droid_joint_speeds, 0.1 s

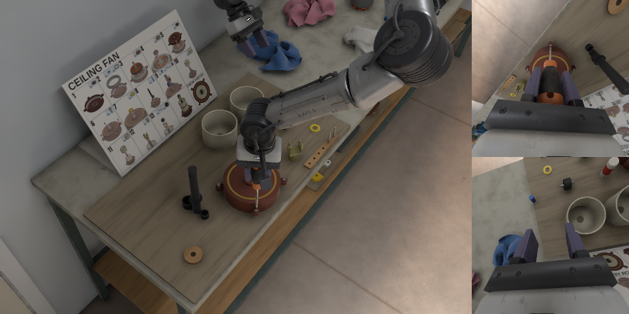R joints -16 -2 -21 104 34 -96 82, 210 4 179, -33 58 -75, 87 50 0, 50. L joints 41 70 -86 96 65 -51 -78, 364 463 202, 0 1 -100, 93 -37 0, 33. Torso joints 671. Base. Camera 615 1105 1105, -19 -60 -78, -96 30 0

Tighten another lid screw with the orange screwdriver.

[0.00, 0.00, 0.00, 0.00, 0.00, 0.00, 0.00, 0.47, 0.00, 0.00, 0.00, 0.00, 0.00, 0.00, 0.00, 1.00, 0.000, 0.000, 0.000, 0.00]
